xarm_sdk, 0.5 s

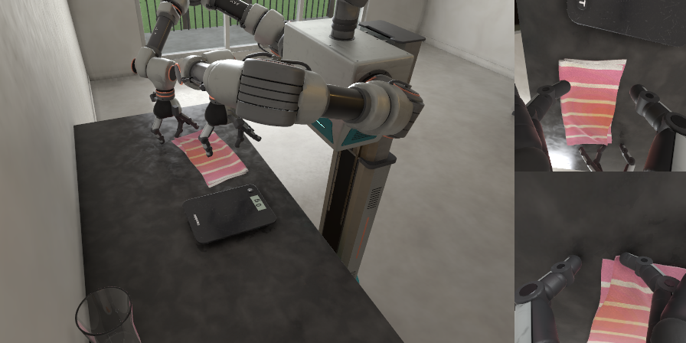R 490 -295 19, 4 2 -100, -92 -39 -5, 44, tips 0 -31 145, 23 103 129, 0 30 146, -23 102 129. L 390 -4 131, -2 0 -100, 99 12 -2, 69, tips 0 45 145, 23 -100 131, 0 -42 146, -23 -102 129. Base. Camera 666 815 699, -34 -72 -60, -91 40 3
right.set_servo_cartesian([489.9, -295.2, 19.4, -177.4, 0.3, -66.9])
right.set_gripper_position(296)
right.move_thumb(0.0, -31.4, 145.0)
right.move_index(23.0, 102.8, 129.0)
right.move_middle(0.0, 30.2, 146.3)
right.move_ring(-23.0, 102.3, 129.1)
left.set_servo_cartesian([390.4, -4.2, 130.5, -178.6, -0.1, 97.0])
left.set_gripper_position(468)
left.move_thumb(0.0, 44.7, 145.3)
left.move_index(23.0, -100.1, 131.5)
left.move_middle(0.0, -42.5, 146.5)
left.move_ring(-23.0, -102.1, 129.3)
base.move(0.0, 0.0, 0.0)

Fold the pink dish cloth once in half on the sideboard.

right.set_servo_cartesian([490.5, -296.2, 28.4, -177.2, 0.2, -66.9])
right.set_gripper_position(299)
right.move_thumb(0.0, -32.0, 145.0)
right.move_index(23.0, 102.3, 129.4)
right.move_middle(0.0, 30.0, 146.7)
right.move_ring(-23.0, 102.5, 128.6)
left.set_servo_cartesian([390.8, -4.4, 130.5, -178.6, -0.1, 97.0])
left.set_gripper_position(469)
left.move_thumb(0.0, 44.6, 145.4)
left.move_index(23.0, -103.3, 128.3)
left.move_middle(0.0, -43.2, 146.6)
left.move_ring(-23.0, -102.1, 129.2)
base.move(0.0, -0.1, 0.0)
